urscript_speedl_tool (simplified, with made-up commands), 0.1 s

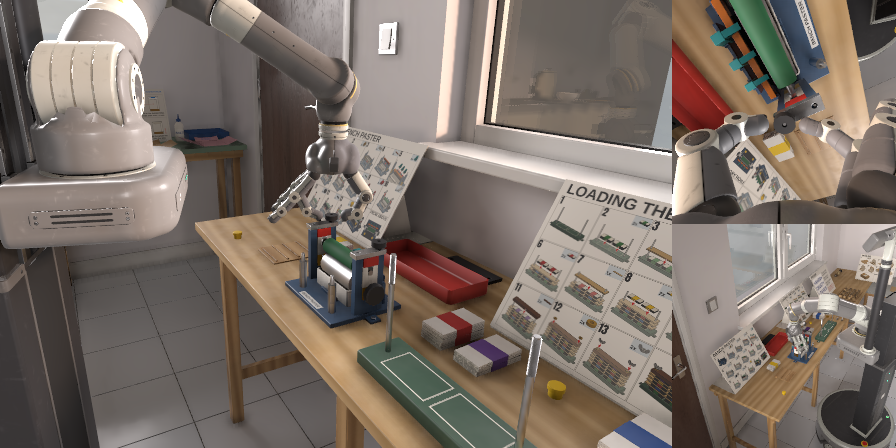R -4 324 987, -1 100 0, -100 -1 2, 37, tips 0 -31 158, 30 122 160, 0 29 160, -30 125 157. Base. Camera 463, 0 32 95, 100 -2 0

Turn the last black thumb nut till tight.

speedl(in_tool([0.000, 0.000, 0.000, 0.01, 0.01, -2.08]), a=5)
rq_move(194)
set_thumb([0.000, 0.000, 0.000])
set_index([0.000, 0.000, 0.000])
set_middle([0.000, 0.000, 0.000])
set_ring([0.000, 0.000, 0.000])
set_base([0.000, 0.000, 0.00])
